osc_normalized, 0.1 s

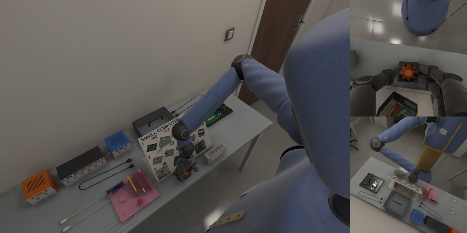R 494 -156 22, 0 0 -100, 0 100 0, 44, tips 0 -34 176, 15 33 178, -15 33 178. Base. Camera 135 196 1065, 52 -42 -74, -65 -76 -3

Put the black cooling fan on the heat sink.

[0.000, -0.006, 0.075, 0.000, 0.000, 0.000, 0.62, 0.000, 0.000, 0.000, 0.000, 0.000, 0.000, 0.000, 0.000, 0.000, 0.000, 0.000, 0.000]
